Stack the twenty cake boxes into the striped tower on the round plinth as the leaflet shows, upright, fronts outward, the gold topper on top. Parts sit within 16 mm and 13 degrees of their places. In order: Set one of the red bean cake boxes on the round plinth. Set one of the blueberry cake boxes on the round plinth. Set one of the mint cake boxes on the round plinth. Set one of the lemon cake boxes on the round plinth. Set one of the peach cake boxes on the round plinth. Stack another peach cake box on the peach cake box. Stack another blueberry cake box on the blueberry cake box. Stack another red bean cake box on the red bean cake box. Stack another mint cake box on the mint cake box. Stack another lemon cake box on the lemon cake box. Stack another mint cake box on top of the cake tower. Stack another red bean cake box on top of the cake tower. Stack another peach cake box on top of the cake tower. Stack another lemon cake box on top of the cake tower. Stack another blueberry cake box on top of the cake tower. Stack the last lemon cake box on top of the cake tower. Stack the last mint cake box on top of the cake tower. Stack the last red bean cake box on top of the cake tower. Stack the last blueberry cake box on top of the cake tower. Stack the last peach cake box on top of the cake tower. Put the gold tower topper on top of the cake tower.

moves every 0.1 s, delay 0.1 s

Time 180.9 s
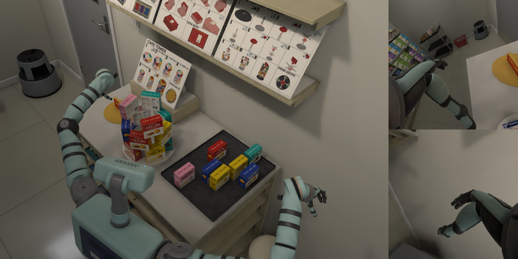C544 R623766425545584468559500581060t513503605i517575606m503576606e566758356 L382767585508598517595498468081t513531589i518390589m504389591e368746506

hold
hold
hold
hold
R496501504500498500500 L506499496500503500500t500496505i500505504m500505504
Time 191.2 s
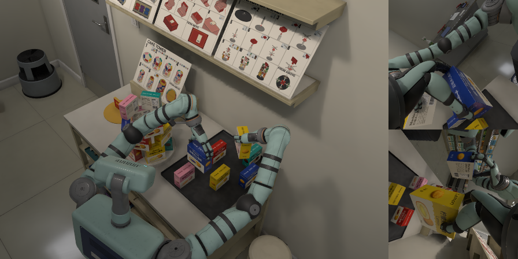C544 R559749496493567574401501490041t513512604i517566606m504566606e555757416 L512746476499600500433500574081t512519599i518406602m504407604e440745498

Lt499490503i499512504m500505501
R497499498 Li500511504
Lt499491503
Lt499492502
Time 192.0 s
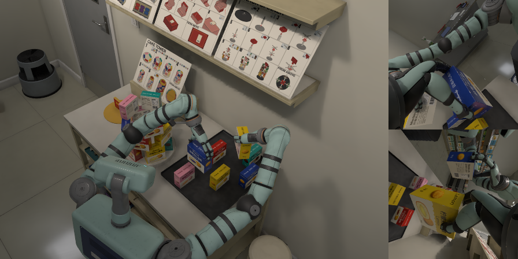C544 R559749496493567574401501490041t513512604i517566606m504566606e555757416 L512746476499600500433500574081t513518599i518405601m504406603e440745498

Lt499491503m500506501 B501508500
R496498500499500500500 L497498500t499491503i499514504m500507501 B503516500
Lt498490503 B504525500
Lt499489503i499514504 B505533500
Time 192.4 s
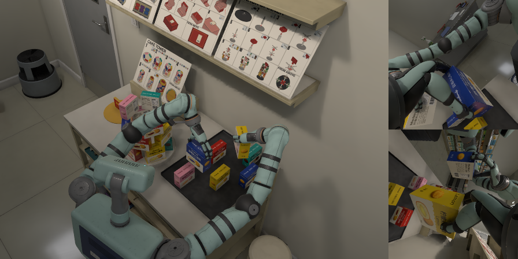C544 R556749498492567574401500490041t513512604i517566606m504566606e550757421 L509746479499600500433499574081t513518599i518406601m504407603e435745503

Lt499487504i499515504m500507501 B506540500
B507547500
Lt499487504m500508501 B508554500
Lt499486504 B509558500
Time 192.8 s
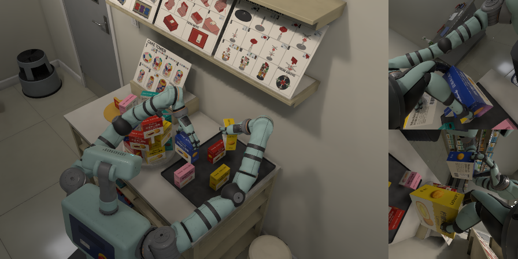C544 R541749512493567573401500490041t513512604i517566606m504566606e535757435 L495746492499600500433499574081t513518599i518406601m504407603e420745517

Lt499485504i500515504 B510562500
B510566501
B510568501
Li499516505 B510568500
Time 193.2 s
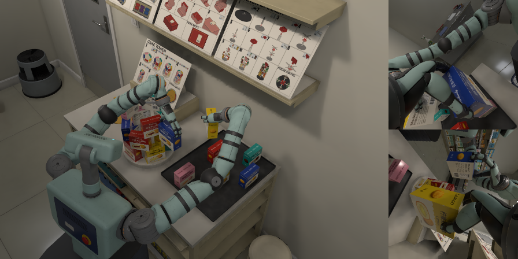C544 R521749532492567573401500490041t513512604i517566606m504566606e514757455 L474746512499600500432500574081t513517600i518406601m504407603e399745537

Lt499485504m500509501 B510568500
Li499517505 B510567500
R499499498 Lt499486504 B510565500
B510561500
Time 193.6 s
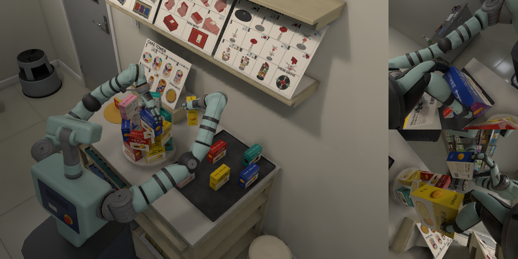C544 R501749550493567573401500490041t513512604i517566606m504566606e497757470 L454746530499600500433500574081t512517600i518405601m504407603e383745552

B509556500
Lt499487503i499516504m500508501 B508551500
B507545500
B505537500
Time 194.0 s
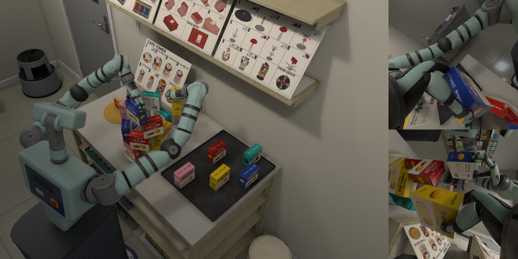C544 R480749570493568573401500490041t513512604i517566606m504566606e476757491 L433746550500600500433500574081t512517600i518406601m504407603e361745573

B504529500
Lt499486504i499517505m500509502 B503521500
B502513500
hold
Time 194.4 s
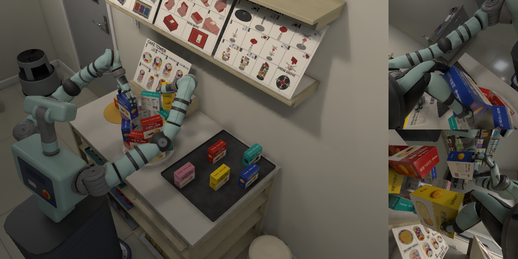C544 R471749578493568573401501490041t513512604i517566606m504566606e468757498 L425746558500600500432500574081t512517600i518406601m504406603e353745580

hold
hold
hold
Lt500487504i500516505
